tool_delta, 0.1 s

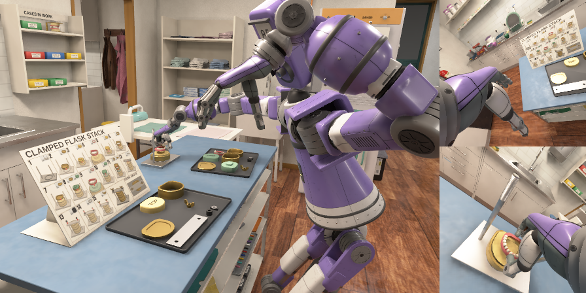R -281 470 1524, 0 100 0, -94 0 34, 30, tips 16 16 108, 16 78 109, 6 45 64, -10 42 58. L 31 129 623, 0 100 0, 100 0 -1, 96, tips 15 12 123, 21 -106 124, 4 -106 125, -13 -107 122. Base. Camera 536, 1 28 96, 100 -4 0

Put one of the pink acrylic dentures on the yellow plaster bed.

R500501507500500500485t500503500i500497499m500500500r500499501 L500500500 B500500500
